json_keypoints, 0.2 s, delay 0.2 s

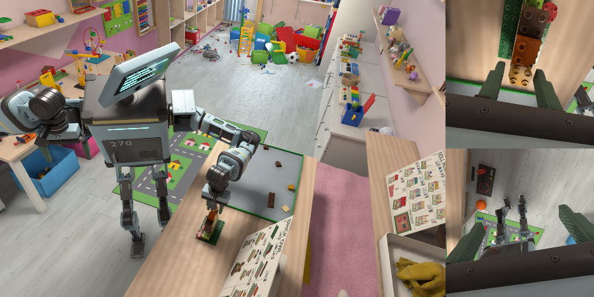R 400 -164 426, 0 0 -100, 0 -100 0, 110. L 452 343 119, -2 1 -100, -51 -86 0, 43. Base. Camera 1150 167 1081, -73 19 -65, 19 98 8
{"right": {"points": [399.4, -163.8, 545.5, 399.6, -98.7, 425.6, 399.7, -228.7, 425.4]}, "left": {"points": [454.4, 341.8, 239.2, 435.9, 315.4, 119.3, 468.4, 369.8, 119.0]}, "base": [0.0, 0.0, 0.000]}

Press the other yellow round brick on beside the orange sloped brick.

{"right": {"points": [399.3, -164.1, 545.4, 399.5, -98.9, 425.5, 399.6, -228.9, 425.3]}, "left": {"points": [453.2, 345.2, 267.7, 434.6, 319.1, 147.8, 467.6, 373.2, 147.6]}, "base": [0.1, 0.0, 0.000]}
